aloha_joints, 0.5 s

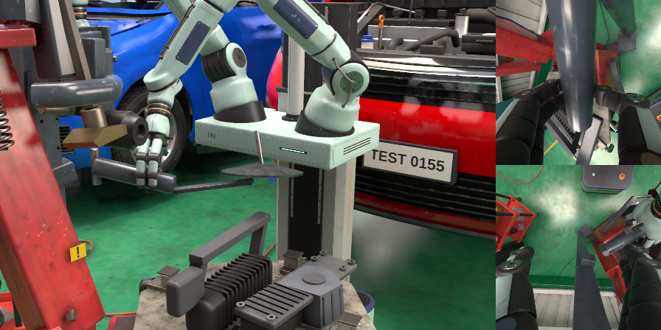R joints -3 27 5 83 -49 88 -101, 618 -252 1102, 0 0 -100, 0 100 0, 152, tips 0 -92 177, 15 90 178, -15 90 178. L joints -43 55 -9 105 -85 49 119, 612 -19 886, 50 28 -82, -66 -50 -57, 30, tips 0 28 176, 15 -22 178, -15 -26 179. Torso joints 512. Camera 1552 1005 1337, -76 -58 -28, -60 80 0
[-0.749, 0.954, -0.158, 1.835, -1.482, 0.861, 2.084, 0.19, 0.000, 0.028, 0.176, 0.015, -0.022, 0.178, -0.015, -0.026, 0.179, -0.058, 0.469, 0.083, 1.457, -0.850, 1.533, -1.759, 1.00, 0.000, -0.092, 0.177, 0.015, 0.090, 0.178, -0.015, 0.090, 0.178, 0.512]

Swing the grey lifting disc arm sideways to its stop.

[-0.770, 0.957, -0.146, 1.827, -1.432, 0.920, 2.100, 0.10, 0.000, 0.010, 0.169, 0.015, -0.007, 0.172, -0.015, -0.007, 0.172, -0.058, 0.462, 0.084, 1.465, -0.848, 1.529, -1.756, 1.00, 0.000, -0.092, 0.177, 0.015, 0.090, 0.178, -0.015, 0.090, 0.178, 0.513]
